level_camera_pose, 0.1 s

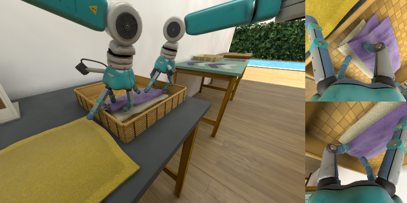R 30 161 456, -20 97 17, -79 -26 56, 38, tips 0 -26 123, 97 0 108, 0 26 123, -94 0 111. L -107 167 302, -20 97 17, -80 -26 54, 38, tips 0 26 123, 94 0 111, 0 -25 123, -93 0 112. Base. Head -25 28. Camera 218, 0 46 89, 100 0 0
R507540364480597517421474556038t500500500i500500500m500500500r500500500 L473542325480597517420474554038t500500500i500500500m500500500r500500500 B500500500 E500500

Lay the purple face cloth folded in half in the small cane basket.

R507536364482597515420476556043t500498500m500503500r498500498 L473538326482597515419476554044t500503500i502500498m500497500r498500498
